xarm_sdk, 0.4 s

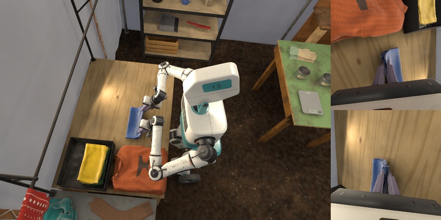R 387 -185 865, 45 -6 -89, -88 13 -46, 13. L 411 -17 865, 44 -10 -89, 87 -20 45, 8. Base. Camera 358 548 2304, -8 -45 -89, -100 7 6
right.set_servo_cartesian([386.7, -184.7, 865.1, -152.8, 0.3, -98.5])
right.set_gripper_position(87)
left.set_servo_cartesian([411.4, -16.5, 864.7, 153.0, 0.0, 77.2])
left.set_gripper_position(54)
base.move(0.0, 0.0, 0.0)

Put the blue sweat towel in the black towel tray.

right.set_servo_cartesian([404.8, -185.8, 907.2, -151.1, 1.3, -98.0])
right.set_gripper_position(66)
left.set_servo_cartesian([429.1, -16.5, 905.9, 151.1, -0.1, 77.1])
left.set_gripper_position(47)
